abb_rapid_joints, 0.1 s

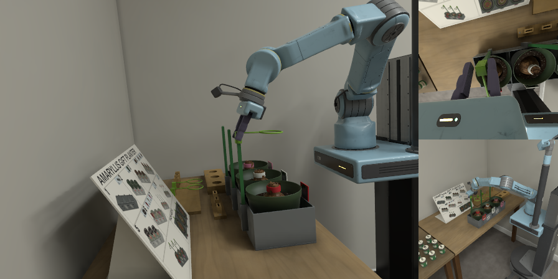R joints -77 55 -70 95 45 51 158, 573 326 283, 45 0 -89, 2 -100 1, 28. Torso joints 580. Base. Camera 684 1058 369, -5 -99 -12, -99 6 -9
MoveAbsJ [-77.1,55.3,-69.9,95.0,44.9,51.0,157.8], vmax, fine, tool0;
g_MoveTo 27.6;
Set_torso [579.8];
Set_base [0.0,0.0,0.0];

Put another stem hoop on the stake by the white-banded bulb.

Set_base [0.0,0.2,0.0];
